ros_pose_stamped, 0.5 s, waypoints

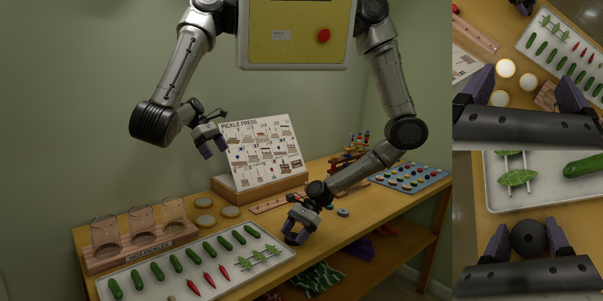R -63 -39 25, -36 60 -71, 86 52 0, 55. L 93 214 279, -35 -51 -79, -84 55 2, 94. Base. Camera -874 232 594, 95 -5 -31, -5 -100 0
right_pose: {position: {x: -0.0632, y: -0.0388, z: 0.0245}, orientation: {x: -0.455, y: -0.805, z: -0.187, w: 0.332}}
right_gripper: {position: 0.0546}
left_pose: {position: {x: 0.0927, y: 0.2139, z: 0.2794}, orientation: {x: 0.451, y: -0.831, z: 0.146, w: 0.291}}
left_gripper: {position: 0.0940}
base: {forward: 0.0000, left: 0.0000, turn_left: 0.000}

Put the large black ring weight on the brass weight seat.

right_pose: {position: {x: -0.0511, y: -0.0499, z: 0.0564}, orientation: {x: -0.459, y: -0.803, z: -0.191, w: 0.330}}
right_gripper: {position: 0.0448}
left_pose: {position: {x: 0.0926, y: 0.2139, z: 0.2795}, orientation: {x: 0.447, y: -0.833, z: 0.148, w: 0.290}}
base: {forward: -0.0001, left: 0.0001, turn_left: 0.000}
